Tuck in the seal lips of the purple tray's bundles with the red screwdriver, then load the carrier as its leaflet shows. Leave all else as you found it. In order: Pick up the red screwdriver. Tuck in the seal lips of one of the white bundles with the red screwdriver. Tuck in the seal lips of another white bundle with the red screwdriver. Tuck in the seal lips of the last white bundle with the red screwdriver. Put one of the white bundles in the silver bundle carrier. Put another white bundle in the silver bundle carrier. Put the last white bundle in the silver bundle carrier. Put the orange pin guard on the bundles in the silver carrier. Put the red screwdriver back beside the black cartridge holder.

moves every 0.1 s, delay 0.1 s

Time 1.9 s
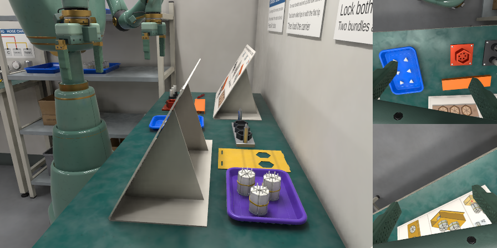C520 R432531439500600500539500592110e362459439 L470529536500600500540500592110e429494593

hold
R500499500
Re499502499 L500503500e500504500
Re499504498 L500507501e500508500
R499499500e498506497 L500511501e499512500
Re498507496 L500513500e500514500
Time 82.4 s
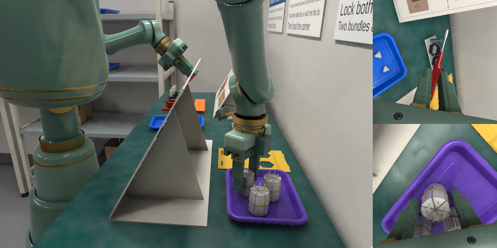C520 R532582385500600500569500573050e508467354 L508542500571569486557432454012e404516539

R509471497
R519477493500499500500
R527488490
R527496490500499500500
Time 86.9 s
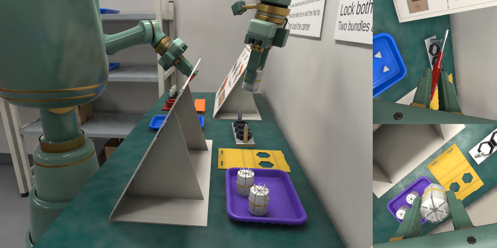C520 R537528414480597514558501581036e506455350 L508542500572568486557431454012e404516539

R489455548497536515500
R488456549496537516500
R488462552495536517500
R487469556495537518500
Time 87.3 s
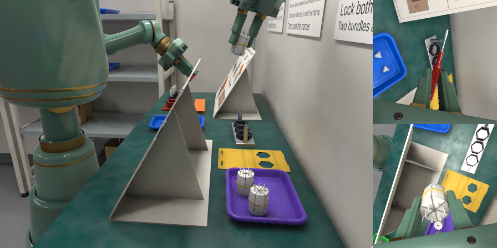C520 R533509434468592522589521539036e513451359 L508542500571569486557432454012e404516539

R486480560493536518500e518496535
R485489562492535519500e518498541
R486497563491533520500
R486504563491533521500
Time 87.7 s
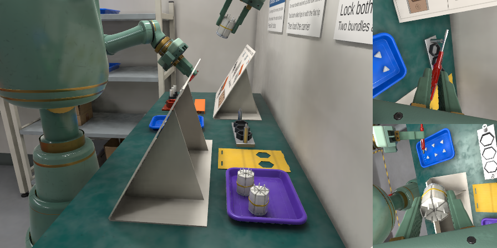C520 R527502460457585531587548488036e521449374 L508542501572568486557431454012e404516539

R486514562489533522500
R487522559488532522500
R488530555488530521500
R488535549489528520500
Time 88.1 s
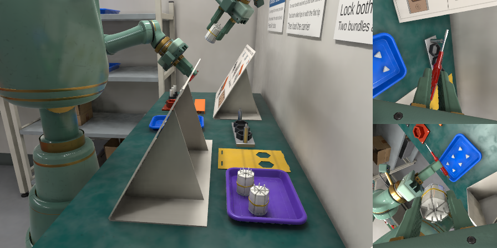C520 R522508486447576538552565444036e526455395 L508542501571569486557432454012e404516539

R486535541491522516500 L499500499
R486530531494514510500 L499501500
R485526523497508505500
R485523517499505503500 L499500500
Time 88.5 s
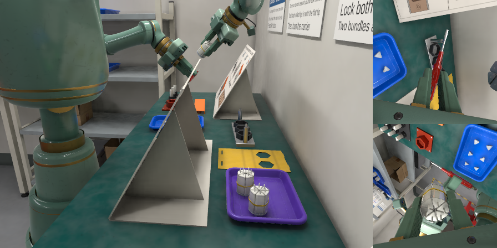C520 R516521502443569544520564426036e525465410 L508542501571568486557431454012e404516539

R487518512
R491512507
R495506504
R498503501
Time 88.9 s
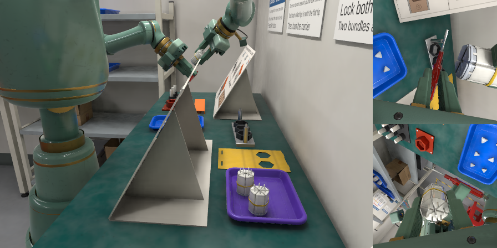C520 R511528507443568546517564425036e523471414 L508542501571569486557432454012e404516539

hold
hold
R500499499503496497500
R500499500507492494500
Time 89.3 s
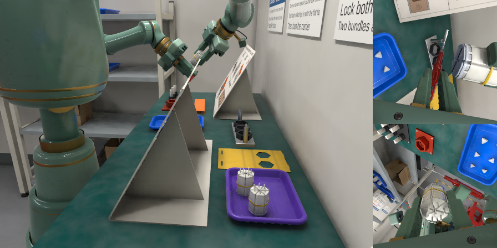C520 R511529507443569546518564426036e523471415 L508542501571568486557431454012e404516539

R500499500513485490500
R499500499518477485500
R500500499524471480500
R499499500528466478500
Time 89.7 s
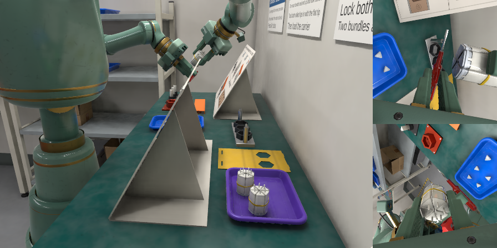C520 R511529507443569545547572450036e523472414 L508542501571569486557431454012e404516539

R499499500530464476500
R499499500530463475500 L500499499
R500500500531463475500
R500499500531463476500
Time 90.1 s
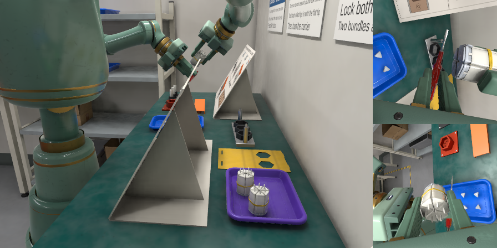C520 R511529507444569546581556516036e523474414 L508542500571568486557431454012e404516539

R500499500531463475500
R500500500531463475500
R499500500531462475500
R499500500530462475500
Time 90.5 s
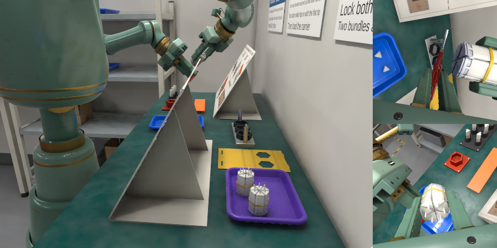C520 R511529507443568546567506574036e522475414 L508542500571568486557431454012e404516539

R500499500530463475500
R500499499530464476500 L500499500
R499500499526468479500
R499500500522473482500
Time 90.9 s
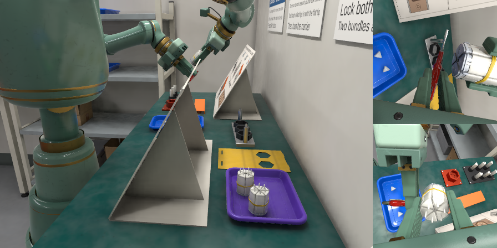C520 R511529507443568546514453587036e522477414 L508542500571568486557431454012e404516539

R500499500516481487500
R500499500510488492500
R500499500505494496500
hold
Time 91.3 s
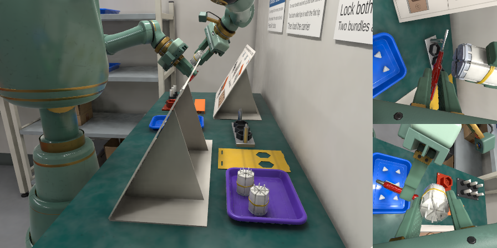C520 R511528507443568546484436575036e521477414 L508542500571568486557431454012e404516539

hold
R499500499497504503500 L499500499
R499500499492509506500 L499499498
R500500500486517511500 L498499496
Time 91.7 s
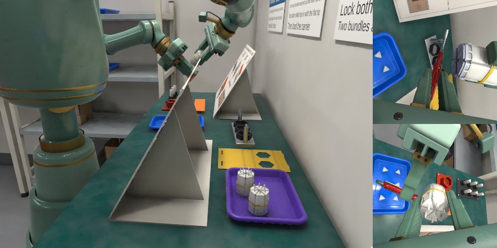C520 R511529507443568546488438578036e521477414 L508542500571569486557431454012e404516539

R500499500480525516500 L497499495e499504494
R499499500474532521500e502495500 L497499493
R499499500470537525500 L496499491
R500500500468539526500 L495499489
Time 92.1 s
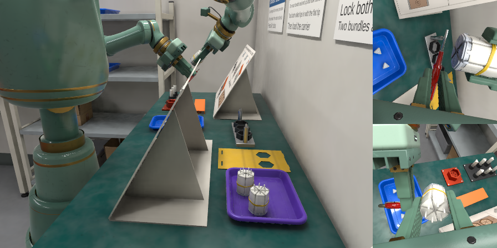C520 R511528507444569546534469589036e522476414 L507542498571568486557431454012e404518537

R500500499468539526500 L495499488
R500499499468539526500 L494499487
R500499499468539526500 L494499486
R499499500468539526500 L494498487
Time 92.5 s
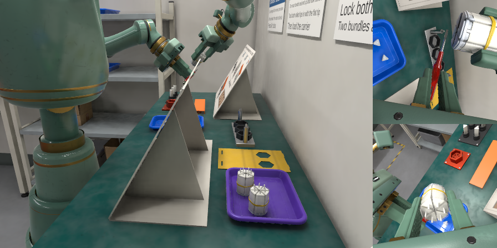C520 R511528507443569546579528555036e522475414 L505542493572568486557431454012e403519535

R499500500467539526500 L494497489
R499500500468539526500 L494496491
R500499500468539526500 L494495494
R500500500468539526500 L494494496
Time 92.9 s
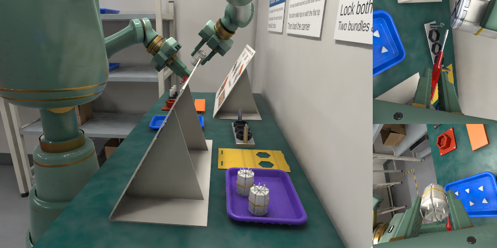C520 R511529507443568546571569484036e523473414 L502541488572568486557431454012e402521532

R499500500468538525500e502491503 L494493498
R499499500471535523500 L495493499
R500498500476530520500 L496494500
R500500499483521514500 L498496500
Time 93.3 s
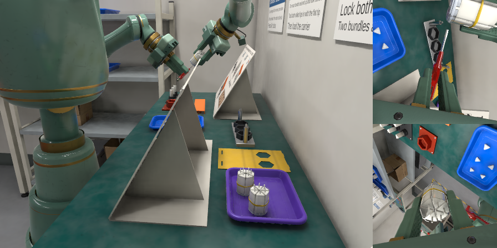C520 R511529507443569546521565427036e523471415 L500538488571568486557431454012e402521532

R500500499489513509500 L499497500
R499499500495506504500
R499499500498502501500
hold
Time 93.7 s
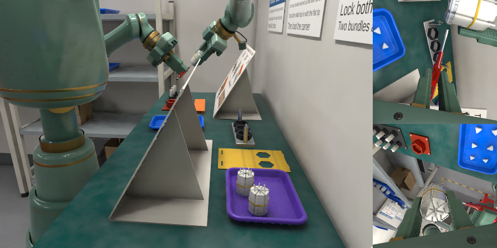C520 R511529507443569546500556417036e523470415 L500537488571568486557431454012e402521532

hold
L501500502
L502500505
L502499506
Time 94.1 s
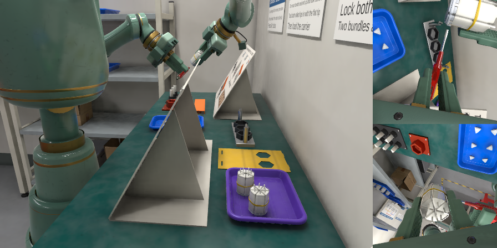C520 R511529506443569546500555417036e523470415 L500537488571569486557432454012e402521532

L502498505
L502498504
L502498504500499500500
R499500499 L502498503
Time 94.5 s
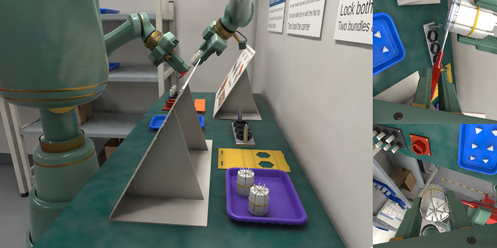C520 R511528507444569546500556417036e523470415 L501537490571569486557431454012e402520534

hold
hold
hold
L499500499
R498501498499500501500 L498501496
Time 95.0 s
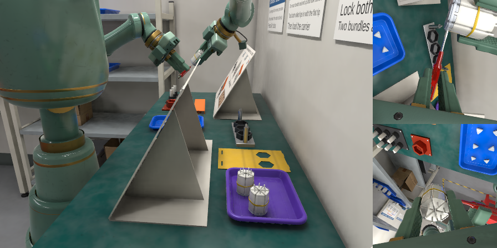C520 R511528507444569547500556417036e523470415 L501537490571569486557432455012e402520534

R499500498496503503500 L497501493
R500499499492509506500 L496501492
R500499500486517511500 L497501495
R499500500480525517500
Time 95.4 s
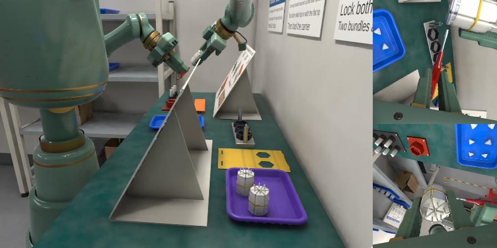C520 R511529506443569546488548413036e524469415 L500537488571569486557432455012e402521532

R499500500474532522500
R500499500470536524500
R500499500467539526500
R500499500468539526500
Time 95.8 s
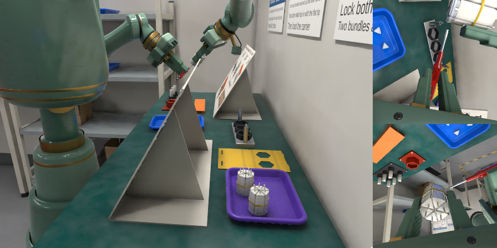C520 R511529507443569546438502421036e524468415 L500537488571569486557432455012e402521532

R499500500468539526500
R499499500468538526500
R499499500471535524500
R500499500476529520500
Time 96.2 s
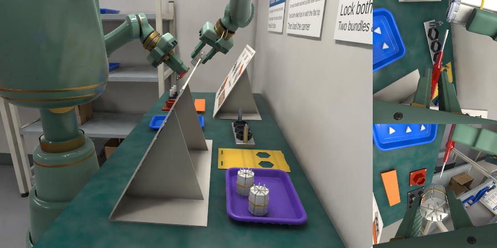C520 R511529507443569546418447478036e524465416 L500537488571569486557432455012e402521532

R499500500483521514500 L500499500
R500500500489513509500
R500500500495507504500
R500499500
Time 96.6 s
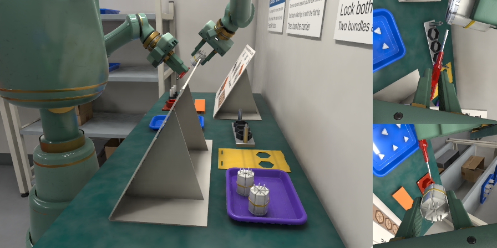C520 R511529507443568546428431513036e524463417 L500537488571569486557432455012e402521532

hold
hold
L500499503
L501499505500501500500
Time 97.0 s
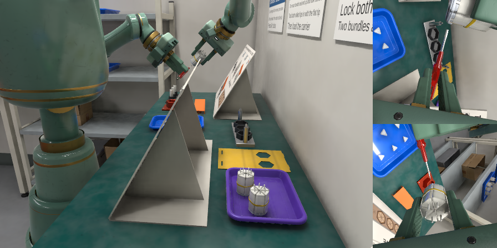C520 R511529507444568546428432514036e524462417 L500537488571569486557432455012e402521532

L502498506
L502498505
L502498504
L502498504
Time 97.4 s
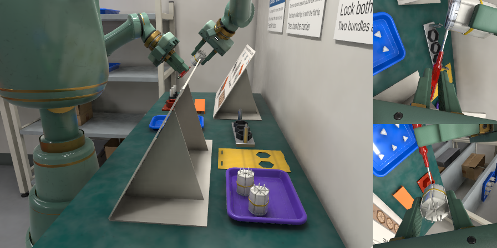C520 R511528507444568547428432514036e524462417 L501537490571569485557432454012e402520534

L501498503
hold
hold
hold
L498501497
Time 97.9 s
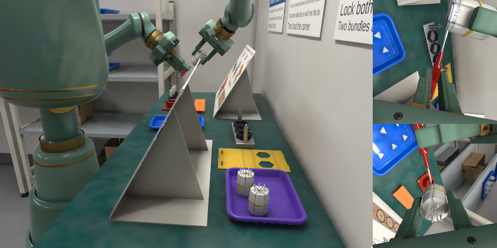C520 R511528507444568547428432514036e524463417 L501536491571569485557432454012e402520535

L497503493
R499500499502495498500 L499508491
R499499500507491494500 L504511494
R500500500514483488500 L508511503
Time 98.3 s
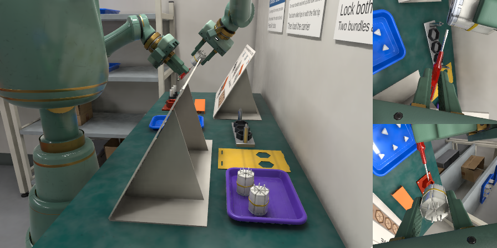C520 R511529507443568546426433509036e524463417 L501539488571569486557432454012e402521533

R500500499520476484500 L510508513
R500500500526468479500 L511505523
R499499500530464476500 L512502528
R500499500532462474500 L510501524
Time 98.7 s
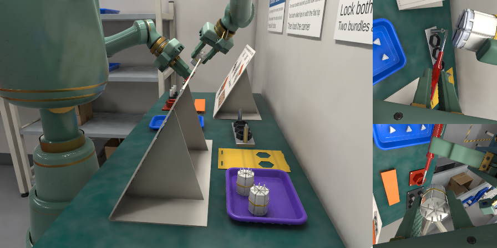C520 R511529507443568546418459460036e524465416 L505542495571569486557432454012e403519535

R500500500532461474500 L506500516
R499500500532461473500 L503499508
R499499500532461473500
R500499499532461474500 L499500500
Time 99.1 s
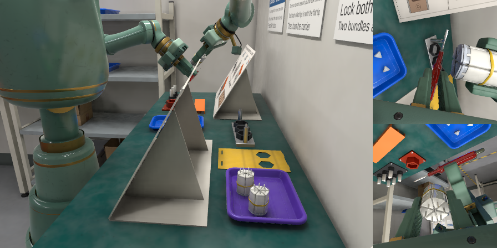C520 R511529507444569546451517414036e524468416 L508542501571569486557432454012e404516539

R500499499533461474500
R500500500533461474500
R499500500532461474500
R499500500532462474500
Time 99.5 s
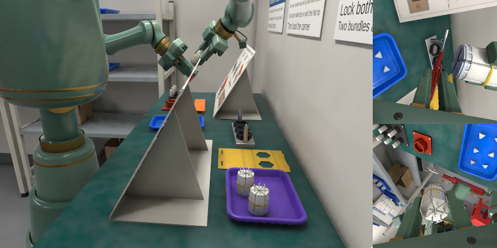C520 R511529507443568546518564426036e523471414 L508542501571569486557432454012e404516539

R500500500532461474500
R500499500532461474500
R499499500532461474500
R499499500532462474500
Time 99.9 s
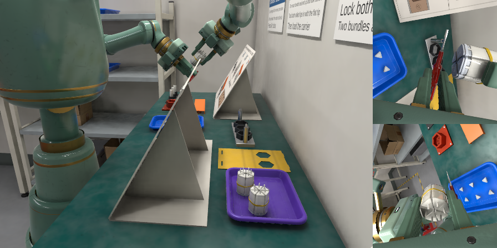C520 R511529507443569546571569486036e523473414 L508542501571569486557432454012e404516539

R500500499533461474500
R500500499532461474500
R500500500532461474500
R499499501532461474500
